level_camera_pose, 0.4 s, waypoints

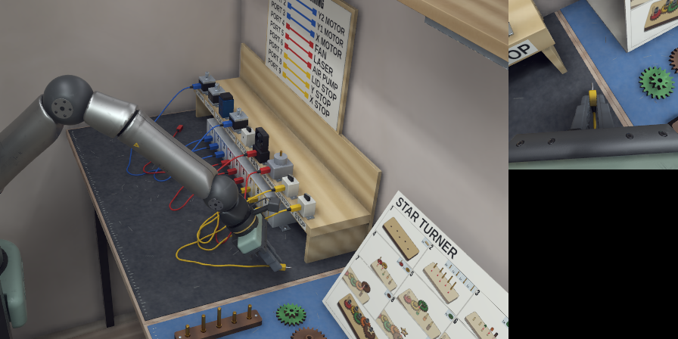R 93 983 1151, 58 82 -2, -3 0 -100, 11. Camera 1025, 2 54 84, 100 -4 0
R523746538558582498497500400011

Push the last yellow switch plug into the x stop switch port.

R505719546557582505510500400000
